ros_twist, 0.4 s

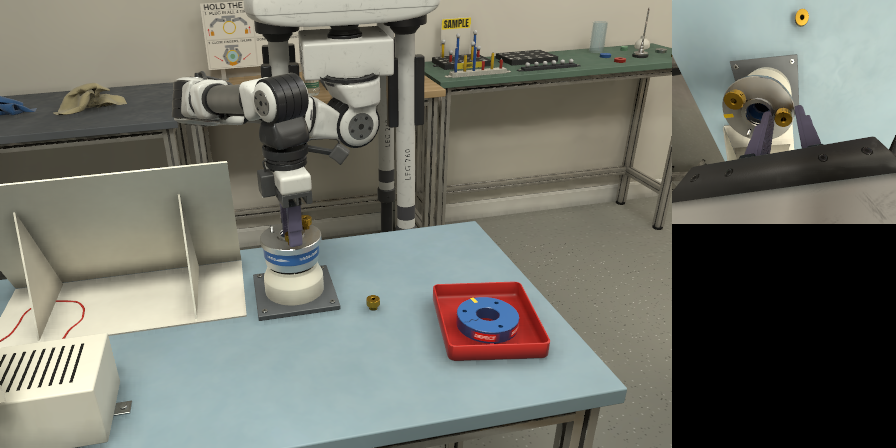R 688 -155 140, 0 0 -100, 98 22 0, 31. Base. Camera 1557 -156 588, -89 7 -45, 10 99 -4

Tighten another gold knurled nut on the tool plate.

twist: {linear: {x: 0.000, y: 0.000, z: -0.001}, angular: {x: 0.01, y: 0.00, z: 2.08}}
gripper: {position: 0.031}
cmd_vel: {linear: {x: 0.000, y: 0.000}, angular: {z: 0.000}}
